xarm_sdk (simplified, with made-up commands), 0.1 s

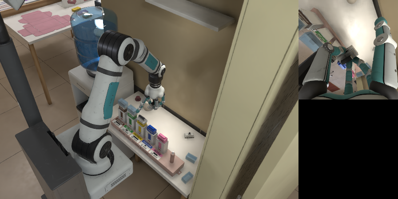R 528 158 216, 2 4 -100, 10 -99 -4, 23, tips 0 -23 145, 96 -31 142, 8 16 145, -8 16 143, -94 -31 144. Base. Camera -191 -551 1185, 51 53 -68, 74 -68 3
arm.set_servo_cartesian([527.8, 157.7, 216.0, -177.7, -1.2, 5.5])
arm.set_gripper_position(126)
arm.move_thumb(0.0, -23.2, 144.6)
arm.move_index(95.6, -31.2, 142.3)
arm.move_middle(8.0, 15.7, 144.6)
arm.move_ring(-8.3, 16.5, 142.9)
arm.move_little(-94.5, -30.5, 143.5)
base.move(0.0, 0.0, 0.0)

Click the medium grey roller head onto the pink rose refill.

arm.set_servo_cartesian([510.1, 118.4, 216.0, -178.6, -0.5, 28.0])
arm.set_gripper_position(46)
arm.move_thumb(0.0, 7.6, 123.3)
arm.move_index(93.3, -30.5, 143.9)
arm.move_middle(2.3, -14.0, 124.5)
arm.move_ring(-8.1, -3.4, 132.9)
arm.move_little(-99.0, -31.9, 139.7)
